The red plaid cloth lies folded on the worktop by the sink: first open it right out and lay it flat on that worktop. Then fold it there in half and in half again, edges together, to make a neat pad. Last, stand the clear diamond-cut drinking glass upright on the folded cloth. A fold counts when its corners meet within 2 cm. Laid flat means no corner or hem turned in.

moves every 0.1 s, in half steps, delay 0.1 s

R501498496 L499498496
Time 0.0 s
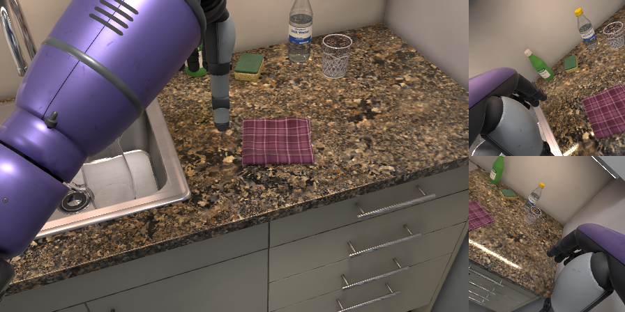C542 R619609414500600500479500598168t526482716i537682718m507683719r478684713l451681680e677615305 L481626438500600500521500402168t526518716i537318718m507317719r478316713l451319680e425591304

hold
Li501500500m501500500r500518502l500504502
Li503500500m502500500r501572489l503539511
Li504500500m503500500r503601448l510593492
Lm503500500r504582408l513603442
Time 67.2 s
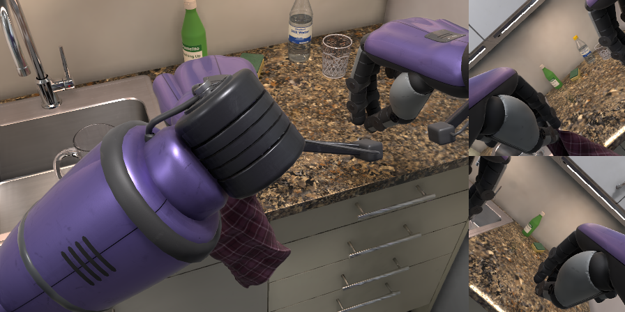C542 R550624408490594533459467585000t527574717i542593719m511590719r482572606l462571596e662645340 L489624389490594532514534407000t526431719i542410719m511410719r482425598l461427589e404629300

hold
hold
Rt499503500
hold
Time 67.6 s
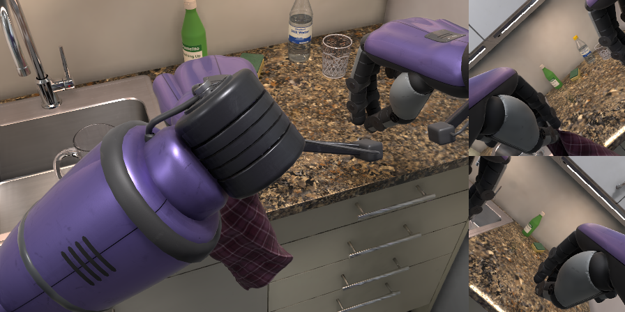C542 R550624408490594533459467585000t527574717i542593719m511590718r482572606l462571596e662645340 L489624389490594532514534407000t526431719i542410719m511410719r482425598l461427589e404629300

hold
Rt500502499
Rt500501499m499500500r500500501l501499501
Rm499500500r500500502
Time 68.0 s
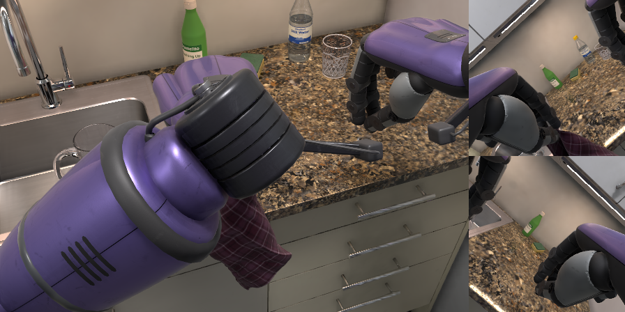C542 R550624408490594533459467585000t527574717i542593719m511590719r482572606l462571596e662645340 L490624389490594532514534407000t526431719i542410719m511410719r482425598l461427589e404629300

Rt500502499m500499500r500500501
Rt499503500m501499500l501500499
Rr500500499
hold
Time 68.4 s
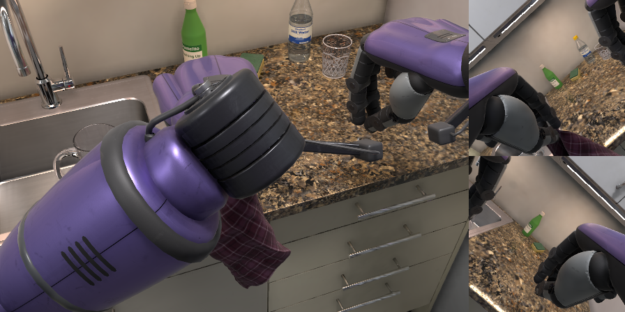C542 R550624408490594533459467585000t527574718i542593719m511590719r483572607l462570597e662645340 L490624389490594532514534407000t526431719i542410719m511410719r482425598l461427589e404629300

Rt499501500r500500501l501500501
Rm500500499r500500503l501500502
Rr500499504l501499503
Rt499501499r500499504l500499503
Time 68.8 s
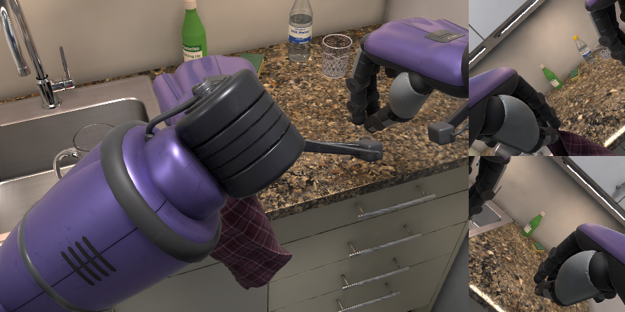C542 R550624408490594533459467585000t527574718i542593719m511591719r483572608l463570598e662645340 L490624389490594532514534407000t526431719i542410719m511410719r482425598l461427589e404629300

Rm500499500
Rt499501499r500500501
Rt499502499i499498500m500498500r500500498l501501499
Rr499501497l501501497e486514491
Rr499501496e468528478
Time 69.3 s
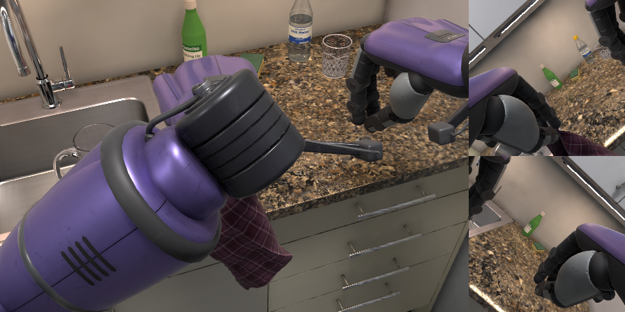C542 R550624408490594533459467585000t527574717i542593719m511591719r483571611l462569600e662645340 L490624389490594532514534407000t526431719i542410719m511410719r482425598l461427589e404629300

Ri500499499r500500498e458534470
Rm500500499r500500501l501500500e461528473
Rr500500501
Rm500499500
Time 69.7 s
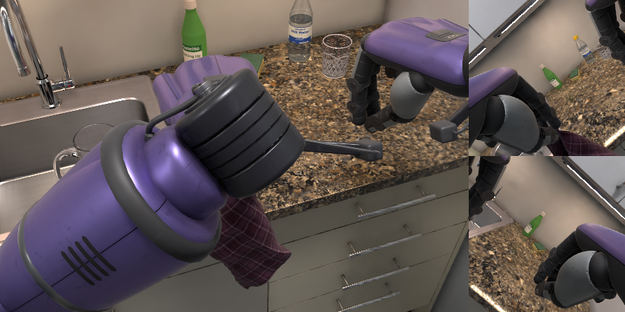C542 R550624408490594532459467585000t527573717i541592719m511590719r483571608l463570598e655651335 L489624389490594532515534407000t526431719i542410719m511410719r482425598l461427589e404629301

Rm500499500r500501499l500500499
Rr500501498
hold
Rl501500499
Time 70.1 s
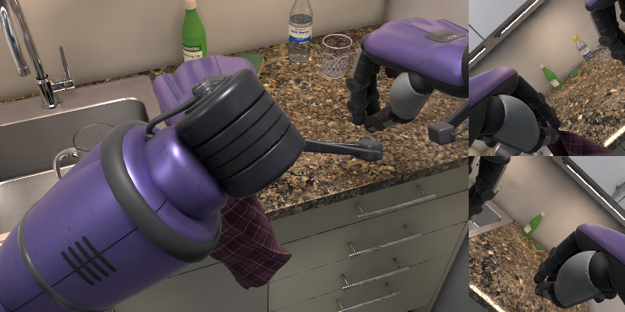C542 R550624408490594533459466585000t527574717i542593719m511590719r483572607l462570597e654651334 L489624389490594532514534407000t526431719i542410719m511410719r482425598l461427589e404629300

R503498499 L504498499
R516504510497502501500t499494501i500506501m500507501r500500501l501500501 L517502519
R532512522494504500500t501487500i502517501m500516501r500500503l500499503 L530504541498500499500
R544516531491506501500t500469501i501528501m501538505r500500503l501497505 L537508556496500501500
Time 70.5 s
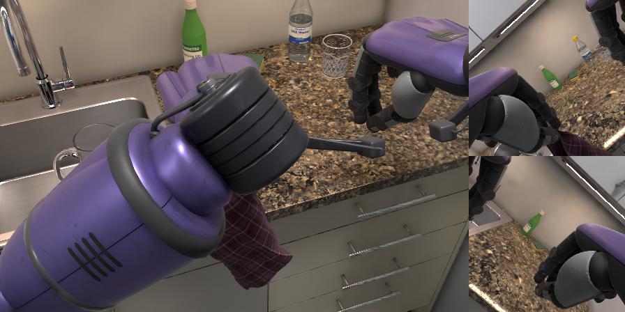C542 R551625409491594532460468586000t527571718i542596720m511595719r483572607l463570597e655651334 L491624392491594532515533407000t526431719i542410719m511410719r482425598l461427589e405629301

R543516533493508502500t500475501i499520500m500526500r499500504l501498505 L536508560496500499500e533490533
R536514530494508500500t499478500i499517499m500516498r499500504l501500503 L527510559499498497500e526490527
R528512527494506498500r500500504l500501502 L520514561
R523512530496506499500r500499503l500501502 L512518566503498497500
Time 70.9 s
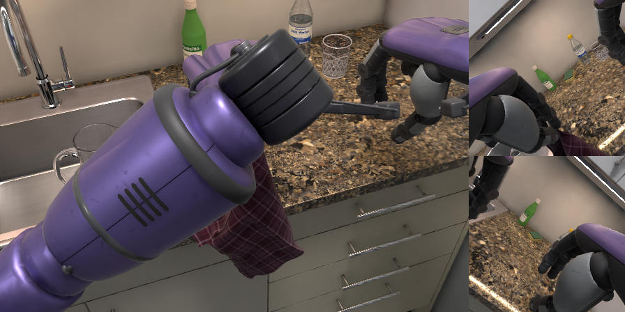C542 R560629416492596526464473589059t527540718i542624719m511626720r482572613l463568603e660651333 L498627405490596528516529406000t526431719i542410719m511410719r482425598l461427589e413627309

R519516528496506499500 L507526569501498496500
R513514528496506499500r500499501 L501528568501496496500
R509510527498506499500 L496526569504496495500e509498505
R506512525498506499500 L490526569506496496500e503496503
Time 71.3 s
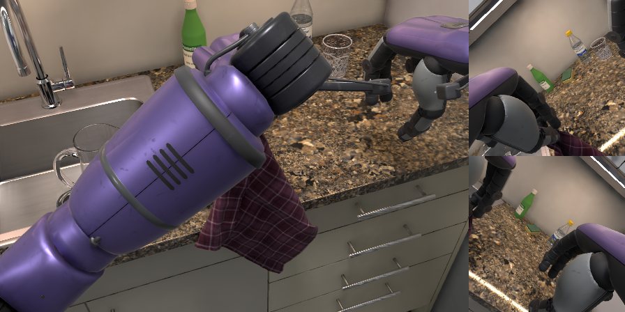C542 R564632423493597522467477592064t526536718i542627719m511627719r483571615l462568605e661650334 L500633420491596525518526405000t526431719i542410719m511410719r482425598l461427589e419626313

R502512524497506501500 L486526567e503498503
R496514524496508501500 L479528565505498498500
R489514524496508499500 L469526561505500498500
R481514523498508499500 L458524557505502498500
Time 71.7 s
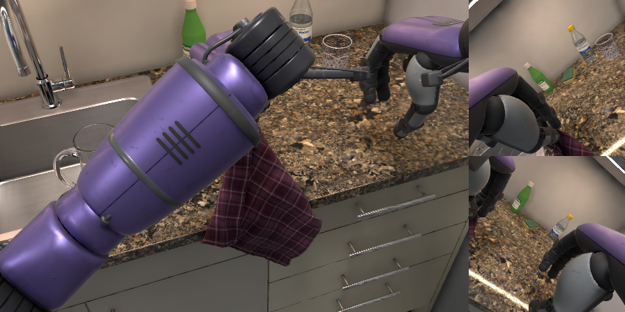C542 R564636429494598518472481594064t526536718i542627719m511627719r483571615l462569605e658649336 L496639435491597524520525405000t526431719i542410719m511410719r482425598l461427589e421625315

R473514520498508499500 L451524552
R470514519498510499500 L448524549507504498500e474496490
R470514519498510499500 L447524547506504500500e472492490
R464516517497510501500 L439522544504504499500
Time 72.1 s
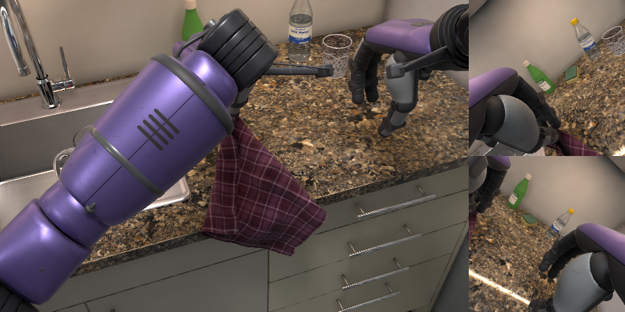C542 R559640434496599515478485596064t526536718i542627719m511627719r483571615l462569605e651648339 L486645447491597524518525405000t526431719i542410719m511410719r482425598l461427589e417623314

R462514516497510501500 L441520540504506499500
R460514511497510501500e466484524 L436518534504506499500
R458512510498510499500e483472536 L434514529504508499500
R457512508498510499500e486464539 L432510524502508501500
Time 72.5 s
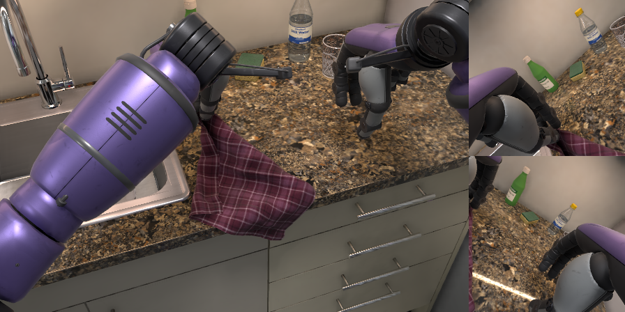C542 R551644437497599511486488598064t526536718i542627719m511627719r483571615l462569605e643647342 L474650456492597524513525404000t526431719i542410719m511410719r482425598l461427589e411621312

R456512505497510501500e484462539 L432508518502508501500
R454512503497510501500e480462537 L431506513502508501500
R454512503497512501500e476462538 L432506511500508500500
R452510502495510502500e474460537 L429504513500508500500
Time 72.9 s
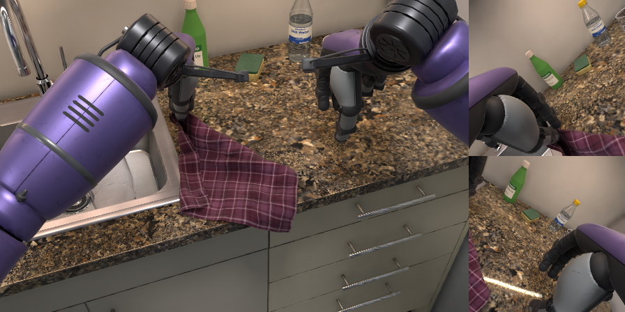C542 R541647439499600509495491599064t526536718i542627719m511627719r483571615l462569605e640639349 L460653460492597523506524403000t526431719i542410719m511410719r482425598l461427589e403618309

R454510503495510502500e472460535 L434504512500508500500
R472506500e481472523 L456502505
L484498498
L499498496502500501500
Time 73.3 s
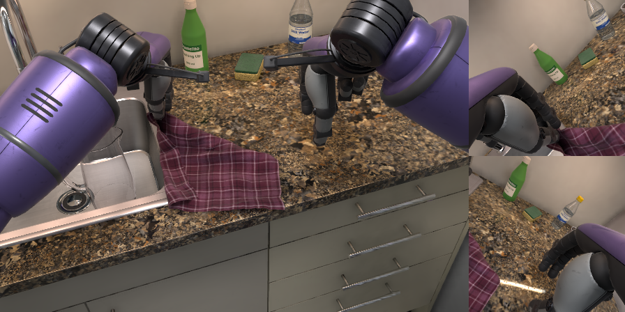C542 R533649440500600506501494600064t526536718i542627719m511627719r483571615l462569605e635632356 L449654463494597522502522403000t526431719i542410719m511410719r482425598l461427589e396615306

hold
hold
hold
hold
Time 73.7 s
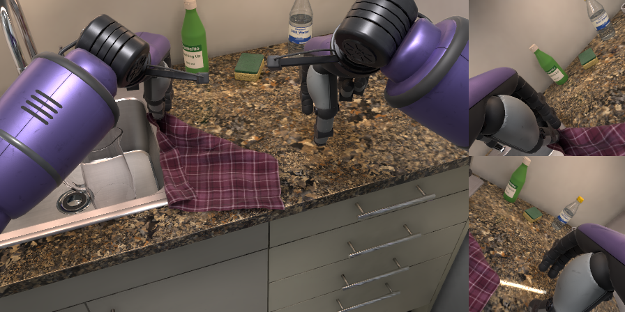C542 R534649440498600506501494600064t526536718i542627719m511627719r483571615l462569605e636632356 L449654463493597523502523403000t526431719i542410719m511410719r482425598l461427589e396615306

hold
R503496497 L501496496
hold
hold
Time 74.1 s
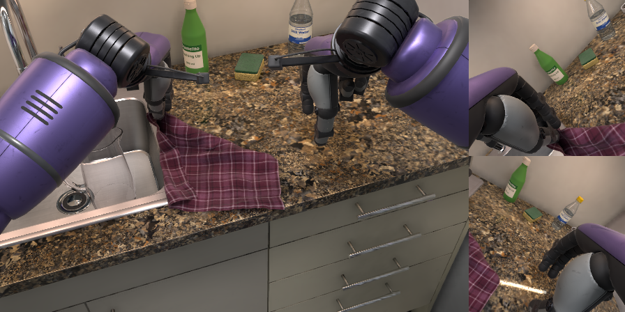C542 R534649439498600507501493600064t526536718i542627719m511627719r483571615l462569605e636632356 L449654463493597523502523403000t526431719i542410719m511410719r482425598l461427589e396615306

L501498496
hold
R503498499 L509486493500504500500
R508500503500494500500 L524460485500512500500
R514500507500490500500 L538436482500520500500
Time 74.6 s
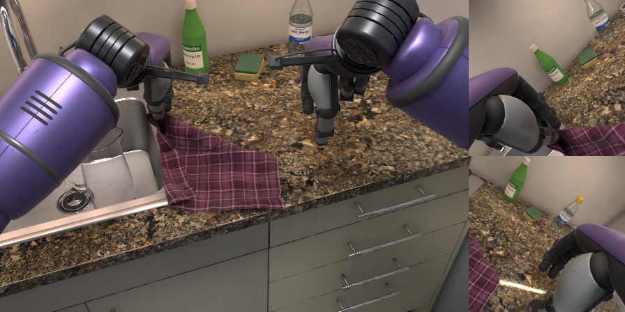C542 R534649440498600506501494600064t526536718i542627719m511627719r483571615l462569605e636633356 L450653462494597523501523403000t526431719i542410719m511410719r482425598l461427589e395615306

R518500509500488500500 L545428480499522497500
R516500508500488500500 L545430480499522497500
R514500509502490501500 L542432479497522497500e503464527
R514500507502490501500 L542432479497522497500e503462527
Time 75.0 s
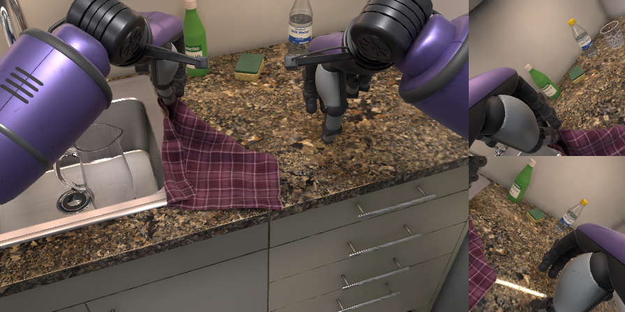C542 R537650442499600506492494599064t526536718i542627719m511627719r483571615l462569605e641632356 L459640459497597524486524404000t526431719i542410719m511410719r482425598l461427589e393611307

R512500507500490500500 L544428480499522497500
R512502507500488500500 L545434480499520496500
R512502509500488500500 L543438482498520495500
R510502508500490500500 L540444483498518495500
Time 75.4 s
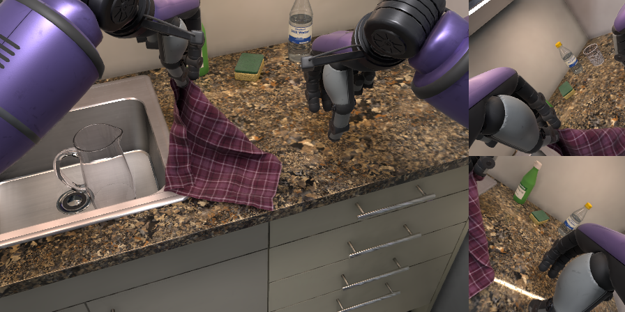C542 R540650444499600506483494598064t526536718i542627719m511627719r483571615l462569605e646631356 L468627455502597524472523407000t526431719i542410719m511410719r482425598l461427589e391604310

R506500506500490500500 L542442483499518496500
R506502506500488500500 L544446480499518497500
R505502508500488500500 L543446482499516497500
R506502506500488500500 L543446482498516495500
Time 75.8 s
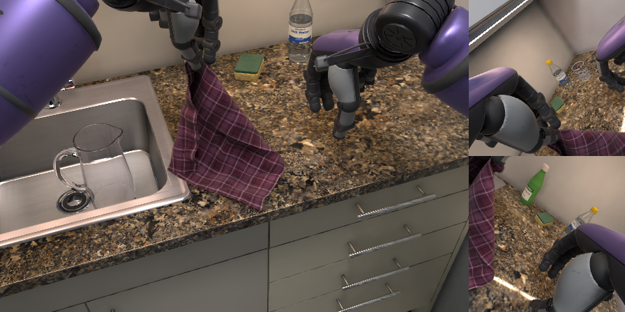C542 R541651446499600505475495597064t526536718i542627719m511627719r483571615l462569605e650630356 L477616451507597523459523412000t526431718i542410719m511410719r482425598l461427589e392599313

R506502506499488502500 L543448482498516495500
R506502506499488502500 L541446481499516496500
R505502508500490500500 L543446482499518496500
R504500506500492500500 L535456485499514497500
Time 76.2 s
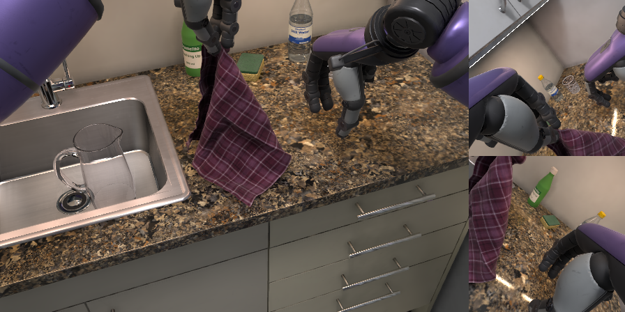C542 R542652448499600504465496594064t526536718i542627719m511627719r483571615l462569605e653629357 L486605447511597521450524417000t526431718i542410719m511410719r482425598l461427589e394595317

L518476492
hold
hold
hold
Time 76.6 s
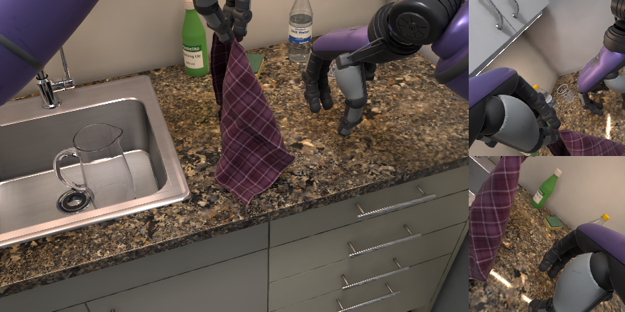C542 R543653449499600503462497592064t526536718i542627719m511627719r483571615l462569605e654629357 L491600446513597519445523420000t526431718i542410719m511410719r482425598l461427589e396592320

R501498498
hold
hold
hold
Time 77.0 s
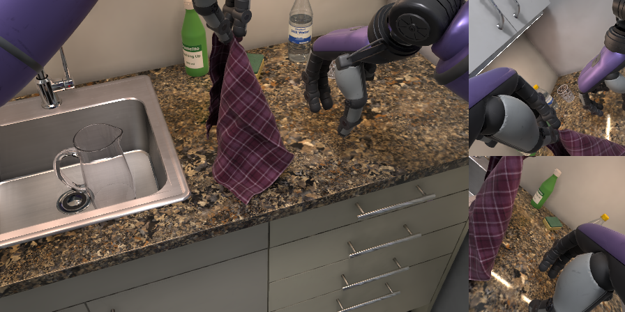C542 R543653449499600503462496592064t526536718i542627719m511627719r483571615l462569605e654629357 L491600446514597519445524420000t526431718i542410719m511410719r482425598l461427589e396592319

hold
hold
hold
hold
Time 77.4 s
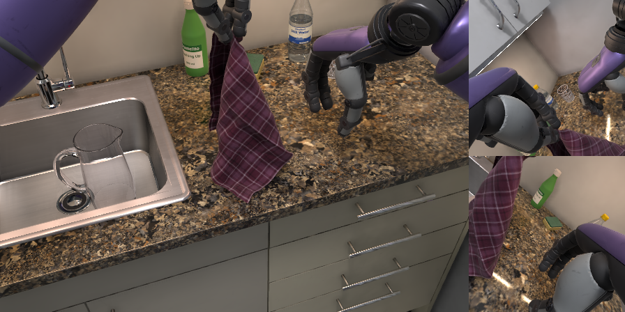C542 R543653449499600503462496592064t526536718i542627719m511627719r483571615l462569605e654629357 L491600446514597519445524420000t526431718i542410719m511410719r482425598l461427589e396592319

hold
hold
hold
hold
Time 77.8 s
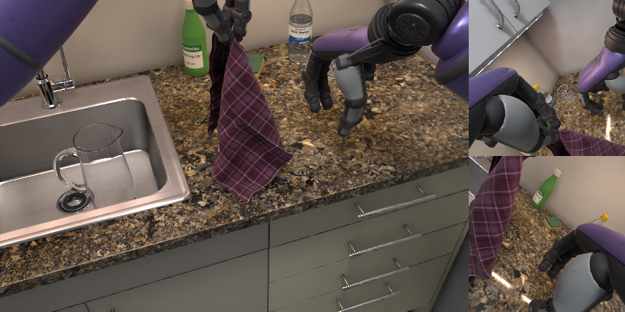C542 R543653449499600503462496592064t526536718i542627719m511627719r483571615l462569605e654629357 L491600446514597519445524420000t526431718i542410719m511410719r482425598l461427589e396592319

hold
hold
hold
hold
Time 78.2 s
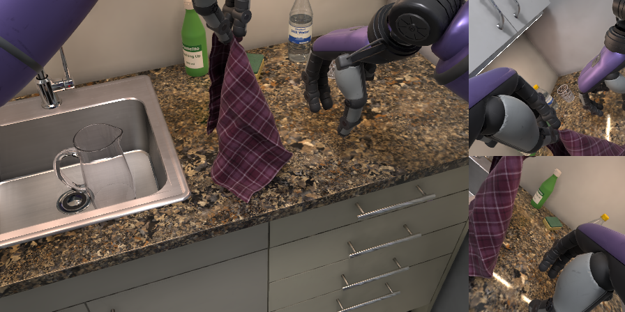C542 R543653449499600503462496592064t526536718i542627719m511627719r483571615l462569605e654629357 L491600446514597519445524420000t526431718i542410719m511410719r482425598l461427589e396592319

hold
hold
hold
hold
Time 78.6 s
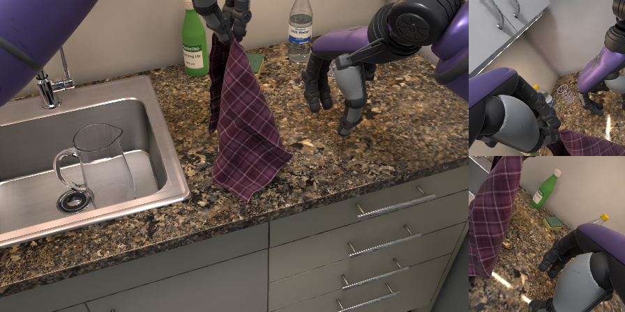C542 R543653449499600503462496592064t526536718i542627719m511627719r483571615l462569605e654629357 L491600446514597519445524420000t526431718i542410719m511410719r482425598l461427589e396592319

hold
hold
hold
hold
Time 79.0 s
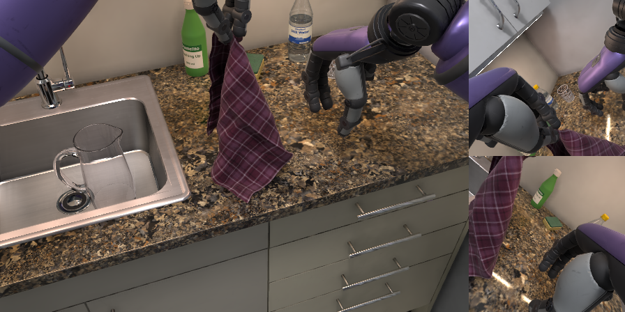C542 R543653449499600503462496592064t526536718i542627719m511627719r483571615l462569605e654629357 L491600446514597519445524420000t526431718i542410719m511410719r482425598l461427589e396592319

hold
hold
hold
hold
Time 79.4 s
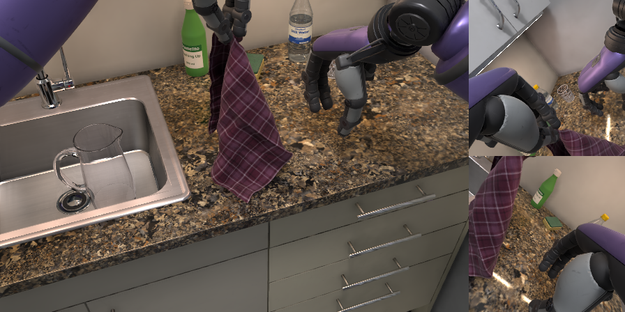C542 R543653449499600503462496592064t526536718i542627719m511627719r483571615l462569605e654629357 L491600446514597519445524420000t526431718i542410719m511410719r482425598l461427589e396592319

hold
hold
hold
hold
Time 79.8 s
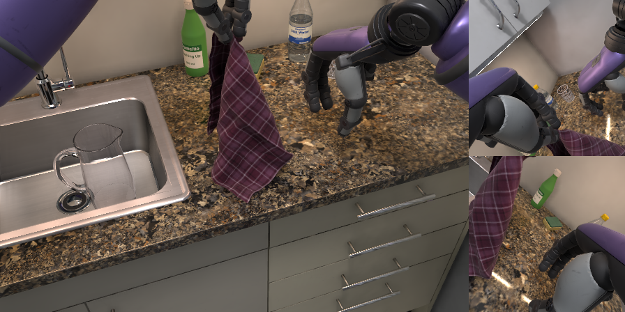C542 R543653449499600503462496592064t526536718i542627719m511627719r483571615l462569605e654629357 L491600446514597519445524420000t526431718i542410719m511410719r482425598l461427589e396592319

R510498508498502499500 L514480484503508497500
R518500519498506499500 L525464471506514496500
R523498525498508499500 L529454466508516495500
R522498523498506499500 L532456465506518494500
